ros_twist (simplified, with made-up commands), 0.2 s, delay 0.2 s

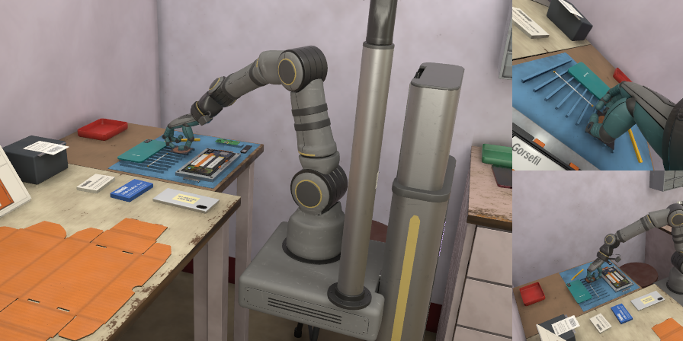R 500 -143 22, 12 8 -99, 99 0 12, 4, tips 14 28 90, 15 52 92, 5 36 63. Base. Camera -214 1134 581, 32 -86 -39, -93 -36 3

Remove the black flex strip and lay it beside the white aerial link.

twist: {linear: {x: -0.172, y: -0.046, z: -0.017}, angular: {x: -0.04, y: 0.04, z: 0.00}}
gripper: {position: 0.004}
thumb: {thumb_x: 0.000, thumb_y: 0.000, thumb_z: 0.000}
index: {index_x: 0.000, index_y: 0.000, index_z: 0.000}
middle: {middle_x: 0.000, middle_y: 0.000, middle_z: 0.000}
cmd_vel: {linear: {x: 0.000, y: 0.000}, angular: {z: 0.00}}
